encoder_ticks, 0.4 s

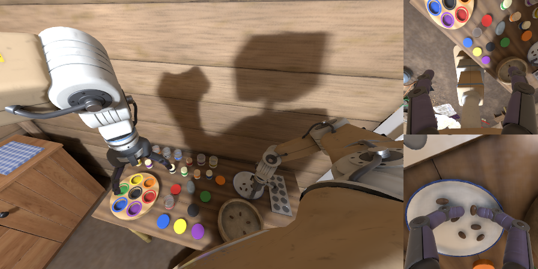R joints 46 65 -103 88 -35 -16 -7, 224 -469 3, 0 0 -100, -41 91 0, 19, tips 0 -18 130, 0 17 130. L joints 119 -14 -103 77 -77 32 -88, 347 -16 391, 0 0 -100, 0 -100 0, 126, tips 0 75 146, 0 -74 147. Torso joints 667. Base. Head -32 42. Camera 86 -48 743, 63 -39 -67, -53 -85 0
2567,2787,878,3047,1652,1868,1967,19,0,-18,130,0,17,130,3406,1888,881,2926,1174,2412,1044,126,0,75,146,0,-74,147,667,0,0,2048,1685,2525

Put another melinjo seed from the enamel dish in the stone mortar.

2567,2787,878,3047,1652,1868,1968,6,0,-11,130,0,9,130,3406,1888,881,2926,1174,2412,1044,126,0,75,146,0,-74,147,667,0,0,2048,1685,2525
